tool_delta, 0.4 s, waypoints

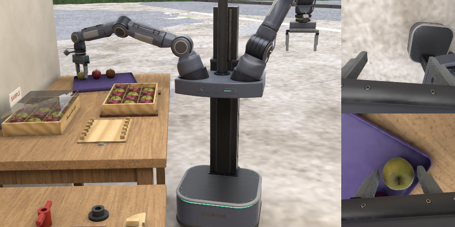R -536 543 2454, 0 100 0, -70 0 71, 68. L 584 326 1923, 0 100 0, -97 0 26, 110. Base. Camera 578, -1 31 95, 100 3 0

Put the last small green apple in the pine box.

R500500500500500501480 L500500500500500500500 B500500500
